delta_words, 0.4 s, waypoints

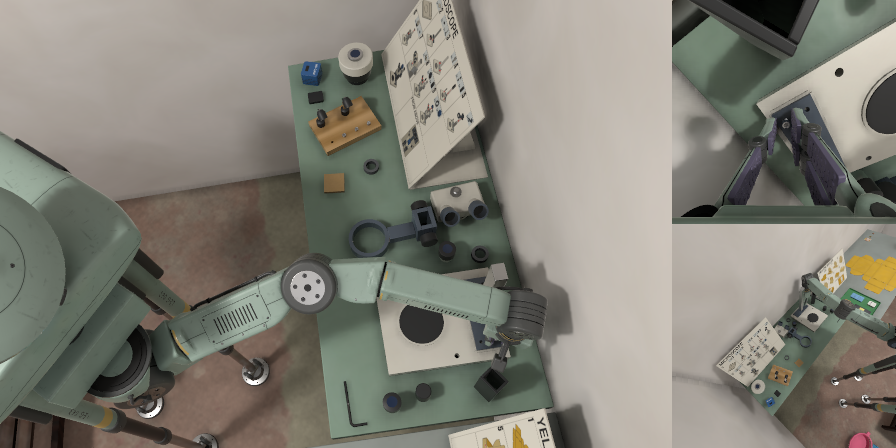R 215 1243 303, -1 100 10, -92 -5 39, 18. Base. Camera 1295, -9 90 42, 100 10 0

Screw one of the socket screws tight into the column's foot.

R away 2 ccw 47 tipright 5 B500500500
